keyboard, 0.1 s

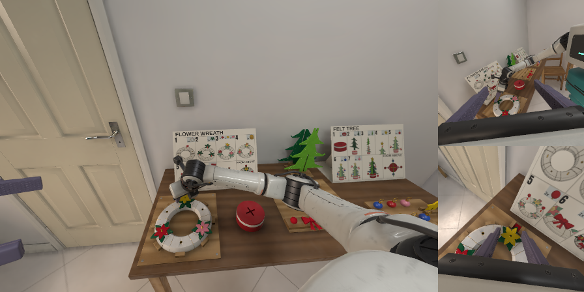R -147 517 466, -29 86 43, 83 0 56, 59. L -294 200 150, 76 28 58, 60 3 -80, 128. Base. Head -36 30. Camera 1364, 0 50 87, 100 0 0

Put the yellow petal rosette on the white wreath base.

R> f4 x3
